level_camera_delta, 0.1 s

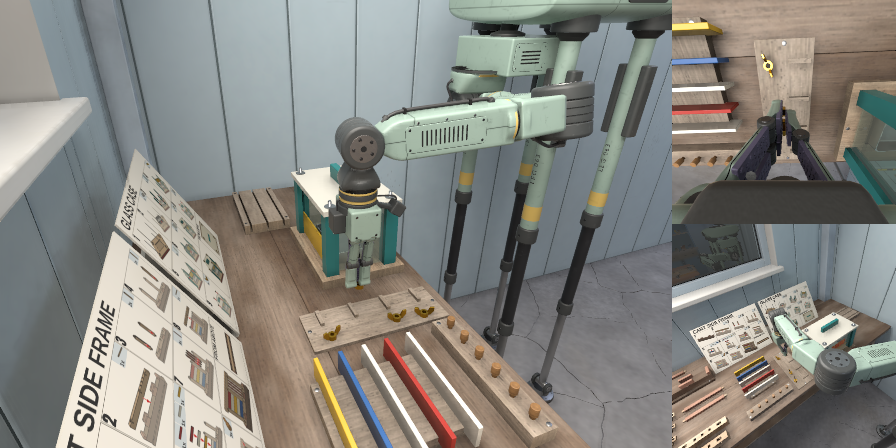R 33 417 614, -1 100 0, -31 0 95, 3. Base. Camera 1252, 0 45 89, 100 1 0

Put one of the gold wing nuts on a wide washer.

R491458526500506500497 B500500500
